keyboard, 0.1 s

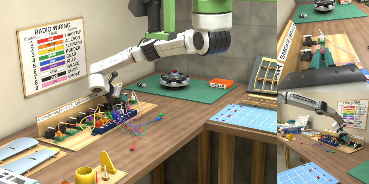R -101 699 2050, 51 57 64, 82 -11 -56, 17. Base. Camera 756, -1 31 95, 100 3 0

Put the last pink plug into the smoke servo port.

> f1 j1 x17
